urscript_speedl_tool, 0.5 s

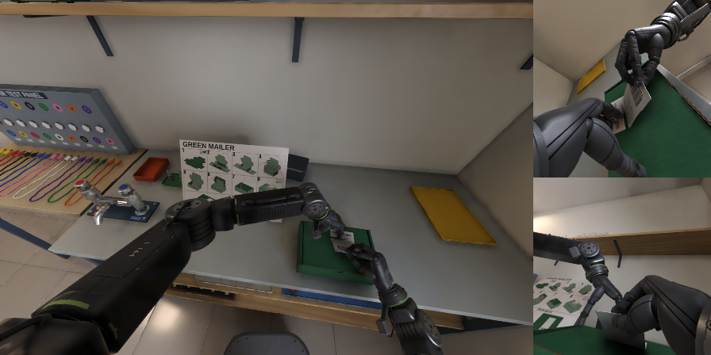R 242 521 214, -63 35 70, 15 -82 55, 0, tips 12 32 104, 20 42 106, 4 45 103, -8 36 47, -19 35 43. L 199 552 285, -7 100 0, -99 -7 -8, 75, tips 13 4 104, 18 -83 106, 3 -83 105, -11 -84 102, -24 -83 88. Base. Head 0 45. Camera 644, 0 71 71, 100 0 0

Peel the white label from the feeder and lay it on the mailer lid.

speedl(in_tool([0.000, 0.000, 0.000, 0.00, 0.00, 0.00]), a=5) # right
rq_move(88) # right
set_thumb([0.003, -0.064, -0.003]) # right
set_index([0.000, 0.047, -0.001]) # right
set_middle([0.002, 0.051, 0.005]) # right
set_ring([0.000, -0.004, 0.010]) # right
set_little([0.000, -0.003, 0.011]) # right
speedl(in_tool([0.000, 0.000, 0.000, 0.00, 0.00, 0.00]), a=5) # left
rq_move(17) # left
set_thumb([0.000, 0.000, 0.000]) # left
set_index([0.000, 0.000, 0.000]) # left
set_middle([0.000, 0.000, 0.000]) # left
set_ring([0.000, 0.000, 0.000]) # left
set_little([0.000, 0.000, 0.000]) # left
set_base([0.000, 0.000, 0.000])
set_head([0.00, 0.00])
